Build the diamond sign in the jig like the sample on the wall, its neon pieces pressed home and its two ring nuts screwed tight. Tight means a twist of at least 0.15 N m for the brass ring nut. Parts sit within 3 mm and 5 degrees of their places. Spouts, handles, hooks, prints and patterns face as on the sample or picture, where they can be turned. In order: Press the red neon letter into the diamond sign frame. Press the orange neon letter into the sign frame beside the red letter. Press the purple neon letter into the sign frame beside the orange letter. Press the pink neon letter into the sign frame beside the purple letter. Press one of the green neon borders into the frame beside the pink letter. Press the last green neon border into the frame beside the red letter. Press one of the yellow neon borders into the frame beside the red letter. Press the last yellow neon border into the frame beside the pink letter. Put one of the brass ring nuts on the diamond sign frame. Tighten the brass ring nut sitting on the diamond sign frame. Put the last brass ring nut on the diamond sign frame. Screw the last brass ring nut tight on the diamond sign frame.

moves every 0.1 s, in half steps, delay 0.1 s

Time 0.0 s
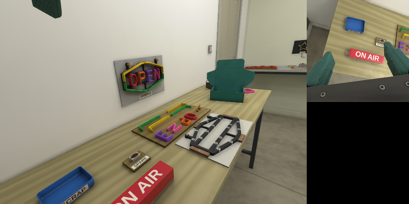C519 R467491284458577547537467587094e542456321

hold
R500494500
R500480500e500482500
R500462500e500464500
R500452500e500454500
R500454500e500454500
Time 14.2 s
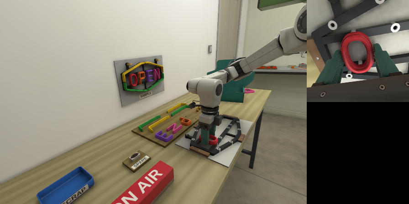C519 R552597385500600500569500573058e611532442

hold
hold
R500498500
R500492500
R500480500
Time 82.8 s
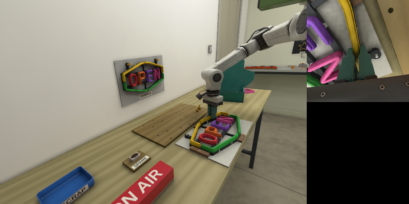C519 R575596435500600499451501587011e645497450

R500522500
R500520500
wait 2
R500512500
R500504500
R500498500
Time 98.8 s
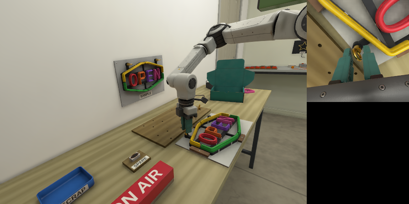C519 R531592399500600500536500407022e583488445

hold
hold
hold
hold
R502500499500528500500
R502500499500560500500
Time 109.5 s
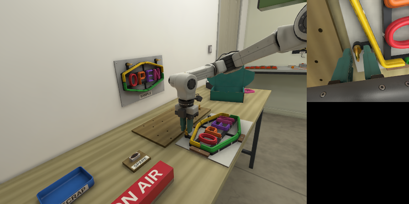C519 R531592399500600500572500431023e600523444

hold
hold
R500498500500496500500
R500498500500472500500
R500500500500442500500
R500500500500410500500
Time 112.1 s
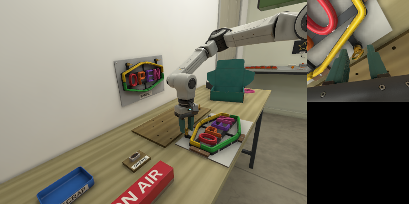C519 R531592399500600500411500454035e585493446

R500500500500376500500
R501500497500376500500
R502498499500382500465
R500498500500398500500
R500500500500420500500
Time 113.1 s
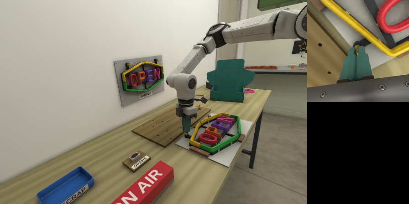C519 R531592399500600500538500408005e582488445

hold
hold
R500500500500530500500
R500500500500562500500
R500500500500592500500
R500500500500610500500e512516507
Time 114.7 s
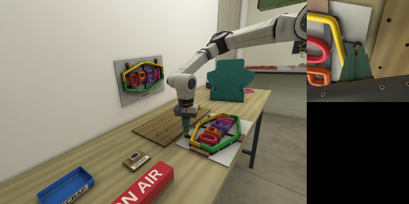C519 R531592399500600500414500551004e588497447

R500500500500622500500
R500500500500624500500
R500500500500624500500e514532500
R500500500500622500500
R500500500500622500500
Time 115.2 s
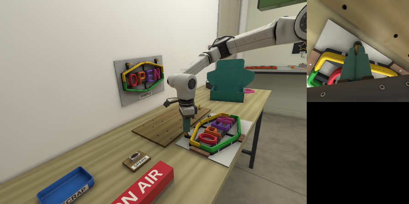C519 R531592399500600500508500600004e591503447

R500500500500622500500
R500500500500624500500
R500500500500624500500
R500500500500622500500
R500500500500622500500
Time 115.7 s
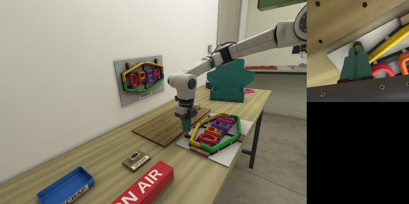C519 R531592399500600500588500547004e595511447

R502500499499622498500
R502500499499620498500
R502500499500602500500
R502500499500578500531
R502500499499546498500
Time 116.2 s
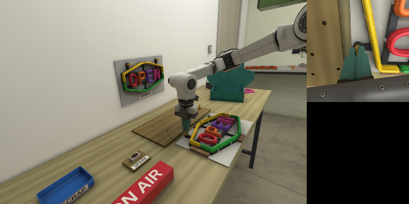C519 R531592399500600500581500441004e598520445

hold
hold
hold
hold
hold
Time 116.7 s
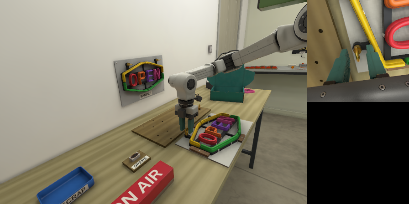C519 R531593399500600500572499430035e599522445

hold
R499498498500496500500
R500498500500470500500
R500500500500440500500
R500500500500410500500
R500500500500390500500
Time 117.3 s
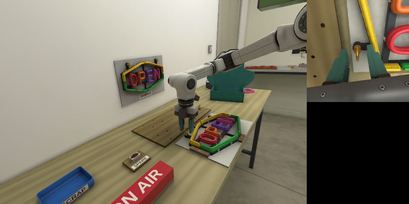C519 R531592399501600500585499448035e598520445

R501498502498380501500
R501498502498378501500
R502498499500378500500
R500500500500378500500e488472503
R500500500500378500500
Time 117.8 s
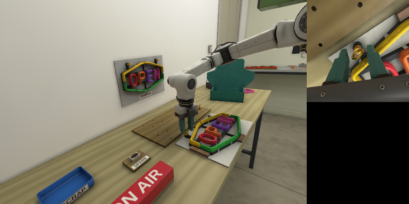C519 R531592399500600500587500548035e594510447

R500500500498378501500
R500498500500378500500
R501498502500378500500
R500500500500378500500
R500500500498378501500
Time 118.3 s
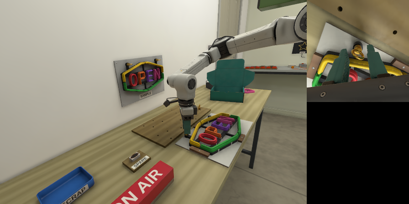C519 R531592399500600500496500600035e590502447

R500498500498376501500
R500498500500376500500
R499500498500378500500
R500500500500378500500e491486497
R500500500500378500500
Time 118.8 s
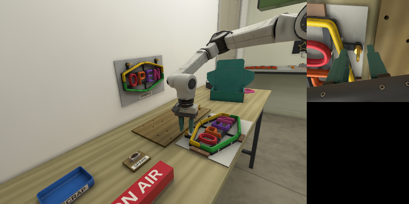C519 R531592399500600500408500540035e587496447

R500498500500378500500
R500498500500378500500
R502500499500378500500
R499500498500378500500
R499498498500378500500
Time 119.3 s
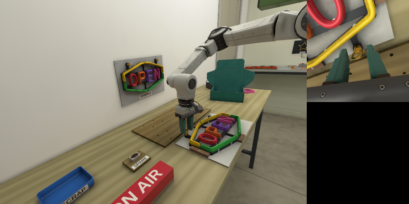C519 R531592399500600500423500436035e585491446

R500498500500376500500e497492499
R502500499500380500465
R502500499500398500500
R500498500500422500500
R501500502500456500500
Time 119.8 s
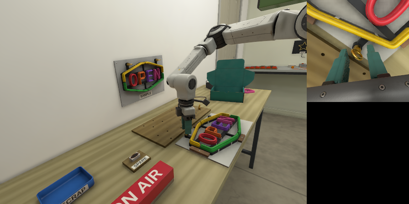C519 R531592399500600500510500401035e583489445

R500500500500484500500
hold
hold
R502500499500500500500
hold
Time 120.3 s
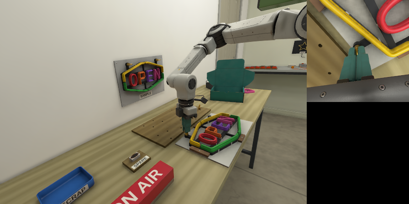C519 R531592399500600500537500407005e583488445

hold
R500500500500536500505
R500500500500574500500
R500500500500602500500
R500500500500616500500
R500500500500622500500
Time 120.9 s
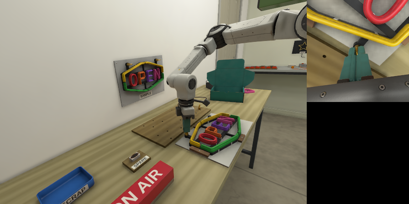C519 R531592399500600500504500400004e583489445

R500500500500622500500
R500500500500622500500
R500500500500622500500
R500500500500622500500
R500500500500620500500
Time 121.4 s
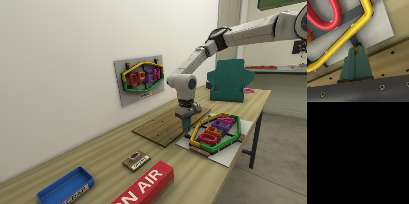C519 R531592399500600500408500461005e585493446

R500500500500610500500
R500500500500598500500
R500500500500584500500
R500500500500570500500e512518504
R500500500500554500500
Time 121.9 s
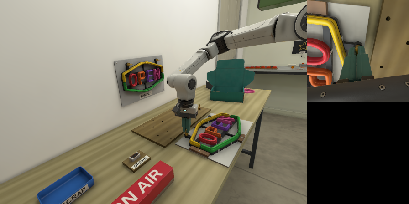C519 R531592399500600500411500546005e587496447

R500500500500542500500
R500500500500530500500
R500500500500524500505
R500500500500516500505
R500500500500510500505
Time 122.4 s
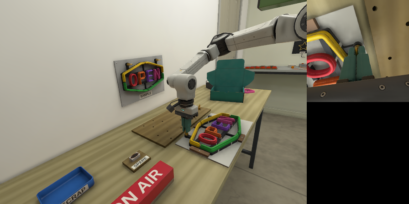C519 R531593399500600500436500577006e589499447

hold
hold
hold
hold
R500500500500506500519
hold
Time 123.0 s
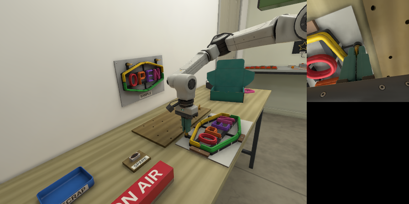C519 R531593399500600500437500578006e589499447

hold
hold
R500496500
R500490500
R500478500
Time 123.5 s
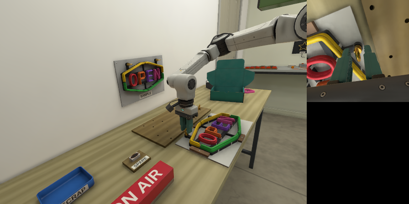C519 R531592399500600500439500580025e589499447

R501468502
R505468511500498500500
R514478527500494500500
R529490553500492500497
R543498582500490500500
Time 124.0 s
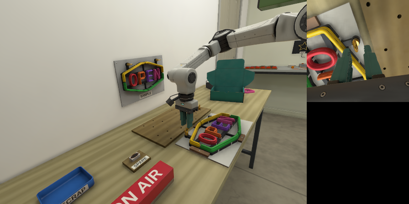C519 R532586402500600500438500578025e592494449

R553500602500486500500
R558500610500484500500
R560498614500484500500
R560500614500486500500
R559500615500486500500
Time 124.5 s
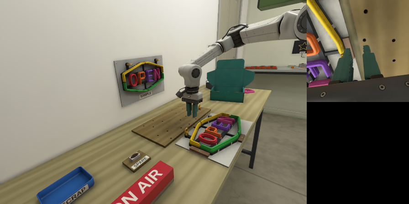C519 R546586428500600500429500570022e615490453

R559500615500484500500
R560498614500484500500
R559500612500484500500
R556500607500484500500
R551500596502486499500
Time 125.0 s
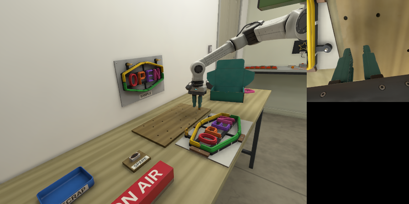C519 R561586458500600499420500560022e634489453

R539502575502490499500
R524506546500494500500
R512508521500496500500
R505508507
hold
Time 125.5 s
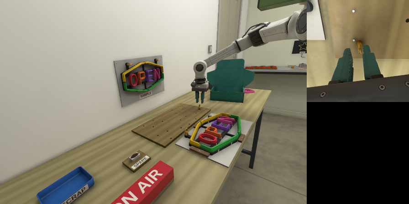C519 R570587475500600499415501553022e640491452

R499502498
R499500498
hold
hold
R498506501500502500500
R496514505
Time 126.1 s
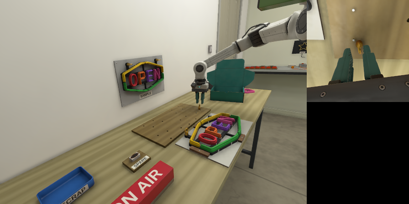C519 R570588475500600500415500553022e640492452

R497520502500502500500
R498522501
R500520500
R500516500
hold
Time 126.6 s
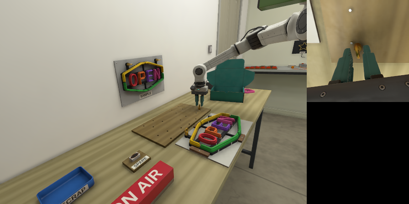C519 R570593476500600500416501554022e638495452

R500502500
R500500500501502502478
hold
R500502500500500500500
hold
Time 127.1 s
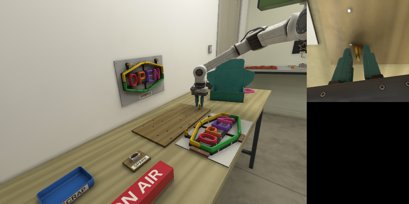C519 R569594476500600500416500555022e638496452

hold
hold
hold
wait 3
R500492500
R500484500
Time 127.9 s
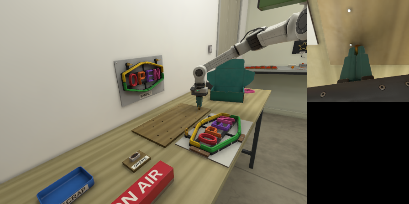C519 R569594476500600500416500554004e638496452

R501466497
R501452497
R502450492500502500500
R504462478500504500500
R508478448500508500500
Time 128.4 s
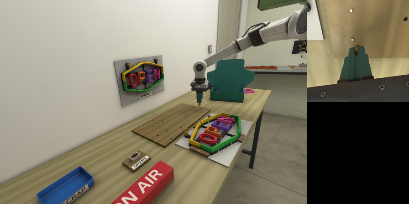C519 R569585475500600500416500555004e640490452

R513490423500514500500
R516498402499518498500e523482494
R519500393499520498500e523486494
R517504404499518498500
R511508424500514500500
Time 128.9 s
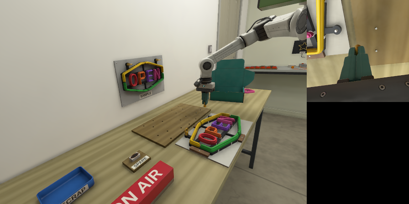C519 R572583458500600500423500564004e645485450

R506522455500508500500
R504530478
R503528493497502499500
R500518500
R498508501500500500500
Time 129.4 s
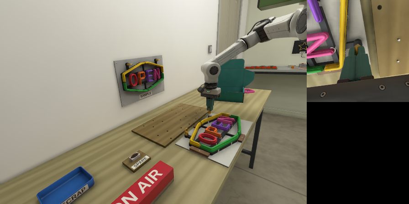C519 R575588444501600500429501570004e645487451

hold
hold
hold
R503500501
R506502501501502502500
R506504501
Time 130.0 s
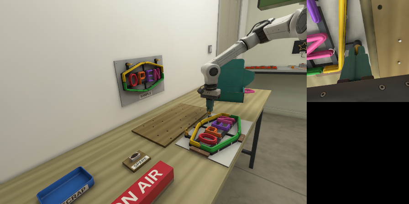C519 R575589444501600500429501570004e645488451

R503506501
R500506500
R500506500
R500506500
R500506500
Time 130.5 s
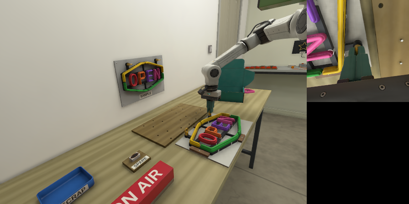C519 R576591444500600500430500571004e646489450

R500504500
R502504499500506500500
R502504499500534500500
R502504499500568500500
R502504499500596500500
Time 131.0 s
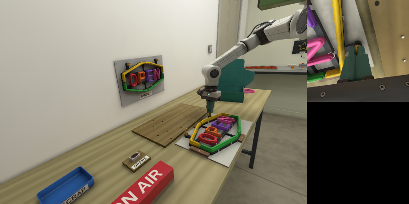C519 R576592444500600500442500581004e646490450

R502504499500614500500
R500504500500622500500
R500504500500624500500
R500504500500624500500
R501504502500624500500e514532493
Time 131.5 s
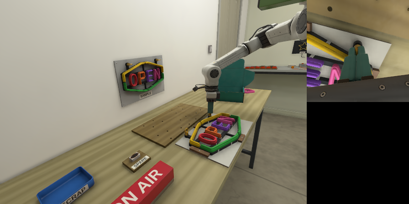C519 R576592444500600500540500592004e648494450

R501504502500626500500
R501504502500626500500
R501504502500624500500
R501504502500624500500
R502504503500624500500
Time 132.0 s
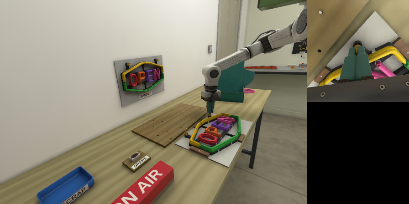C519 R575592443500600500600500504004e651501448

R502504503500624500500e515540487
R502504503500624500500
R502504503500622500500
R502504503500610500500
R502504503500592500531
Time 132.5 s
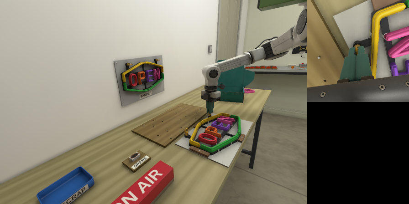C519 R575592443500600500550500413004e654510445

R504504502500556500500
R504504502
hold
hold
hold
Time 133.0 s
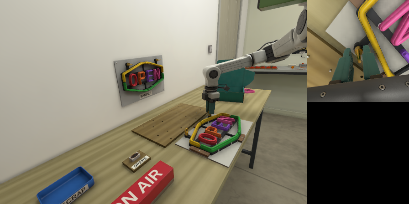C519 R576592444500600500519500402021e656514443

hold
hold
R500500500500496500500
R500498500500472500500
R500498500500442500500
R500498500500410500500
